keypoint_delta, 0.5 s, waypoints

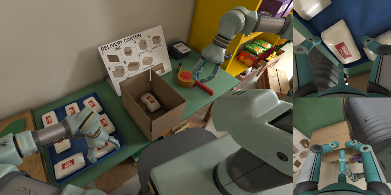R 216 475 489, -35 91 -24, -13 -30 -94, 20, tips 0 -18 146, 16 9 147, -15 9 147. L -213 696 271, 1 100 -1, -52 1 86, 109, tips 0 61 146, 54 -36 146, -52 -35 145. Base. Camera 733, -1 78 63, 100 2 0

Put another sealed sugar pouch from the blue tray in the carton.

R499501502500499499500499499t500500500i500500500m500500500 L498515501507499491492502515t500500501i497509502m499505502 B500500500
